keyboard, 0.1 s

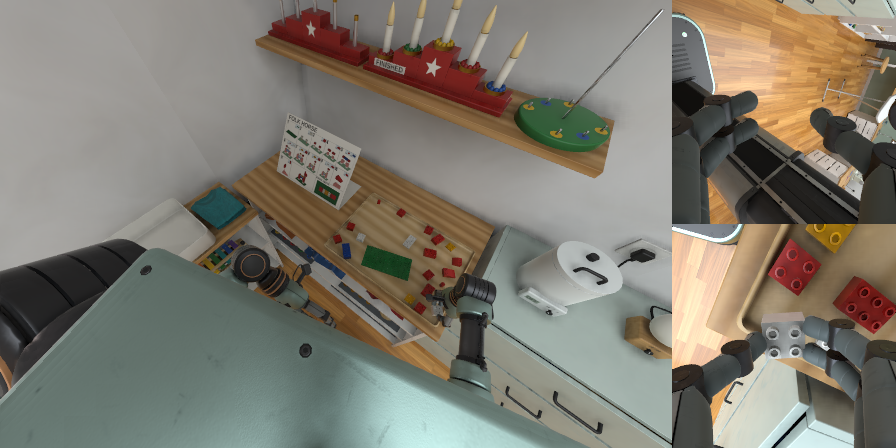R 351 803 165, 0 100 0, 10 0 100, 25, tips 0 -21 145, 12 21 146, -12 21 146. L -31 596 97, 63 68 -37, 62 -73 -30, 39, tips 0 29 146, 12 -28 147, -12 -28 147. Base. Camera 868, 0 84 54, 100 0 0

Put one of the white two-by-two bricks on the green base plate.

R> x15 L> x1 B 1 -2 1.2
